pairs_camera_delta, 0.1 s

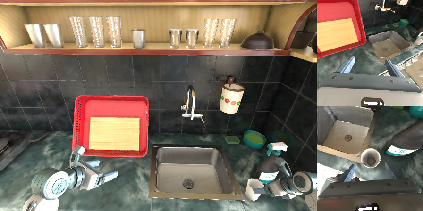R 480 371 735, -18 50 85, 94 -17 30, 92. L -209 248 636, 43 16 89, 85 26 -46, 92. Head 2 29. Camera 960, 0 -87 -49

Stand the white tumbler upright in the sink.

R: position x=+0 y=+1 z=+3 | L: position x=+0 y=+0 z=+0
